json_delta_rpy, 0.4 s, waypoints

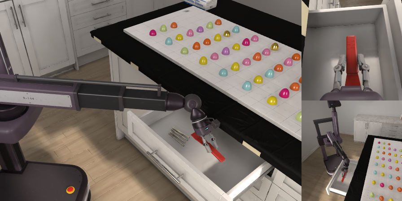R 927 -98 870, 47 -47 -75, -71 -70 -1, 25. Camera 771 -964 1785, -8 78 -62, 99 11 0

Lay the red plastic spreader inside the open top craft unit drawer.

{"arm": {"position": {"x": 0.2, "y": 0.0, "z": -47.6}, "rotation": {"roll": -0.2, "pitch": -0.2, "yaw": 0.0}, "grip": 0.25}}
